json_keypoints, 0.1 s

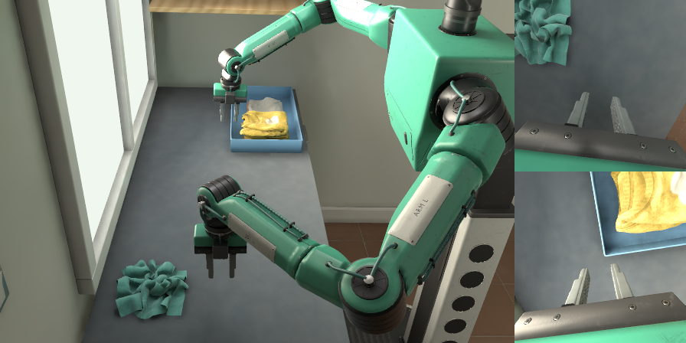R 557 -515 921, 4 -4 -100, -100 -1 -4, 35. L 565 255 940, -1 1 -100, -100 0 1, 35. Base. Camera 542 1113 1782, -5 -83 -55, -100 3 3
{"right": {"points": [552.7, -509.3, 1041.0, 584.5, -514.4, 922.2, 529.8, -514.7, 920.2]}, "left": {"points": [566.9, 254.1, 1059.5, 537.7, 254.9, 939.9, 593.0, 255.1, 939.2]}, "base": [0.0, 0.0, 0.000]}

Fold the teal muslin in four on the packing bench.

{"right": {"points": [592.8, -462.5, 1036.6, 624.8, -468.1, 917.8, 570.2, -469.0, 915.7]}, "left": {"points": [566.8, 254.4, 1059.7, 537.6, 254.9, 940.1, 592.9, 255.1, 939.4]}}
